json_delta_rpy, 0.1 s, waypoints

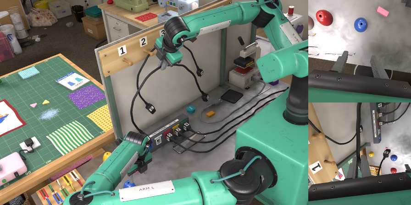R 601 33 513, 50 -3 -87, -86 4 -50, 8. L 494 301 170, 17 -1 -99, -4 -100 1, 56. Base. Camera -234 718 1127, 65 -48 -59, -65 -75 -10

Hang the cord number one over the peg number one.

{"right": {"position": {"x": 46.8, "y": 38.8, "z": 0.0}, "rotation": {"roll": -0.5, "pitch": -9.4, "yaw": 0.4}, "grip": 0.00}, "left": {"position": {"x": -2.5, "y": 15.4, "z": -2.0}, "rotation": {"roll": 0.1, "pitch": -2.3, "yaw": 0.0}, "grip": 0.52}, "base": {"forward": 0.3, "left": 0.6, "turn_left": 0.0}}
